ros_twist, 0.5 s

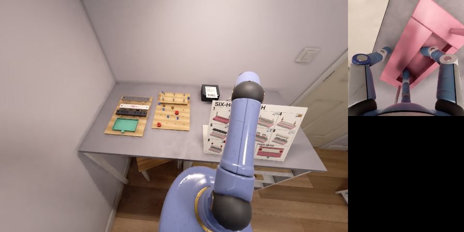R 589 -171 27, -16 0 -99, 99 0 -16, 72, tips 0 -44 147, 38 22 147, -38 22 147. Base. Head 5 52. Camera 15 157 703, 62 5 -78, 8 -100 0

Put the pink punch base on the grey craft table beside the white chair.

twist: {linear: {x: 0.008, y: -0.001, z: -0.004}, angular: {x: 0.00, y: 0.00, z: 0.00}}
gripper: {position: 0.050}
thumb: {thumb_x: 0.000, thumb_y: 0.006, thumb_z: 0.000}
index: {index_x: -0.014, index_y: -0.009, index_z: -0.001}
middle: {middle_x: 0.011, middle_y: -0.008, middle_z: -0.001}
cmd_vel: {linear: {x: 0.000, y: 0.000}, angular: {z: 0.000}}
head: {pan: 0.00, tilt: 0.00}
